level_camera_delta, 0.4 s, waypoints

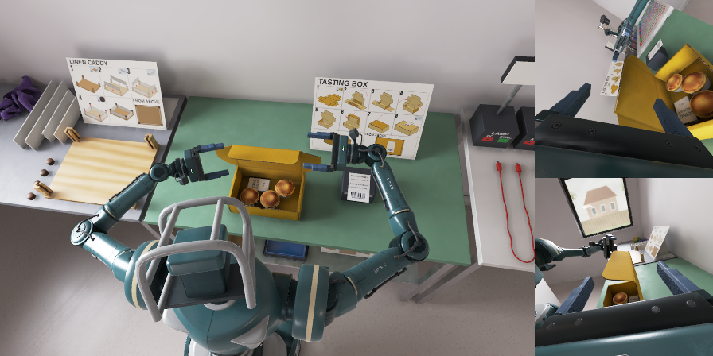R 48 944 642, -99 0 17, 17 0 99, 110. L -242 966 636, 97 9 23, -3 97 -25, 110. Base. Camera 1220, -8 86 50, 100 9 0

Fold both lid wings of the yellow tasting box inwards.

R500500500500500499500 L483492518447517495500 B500500500
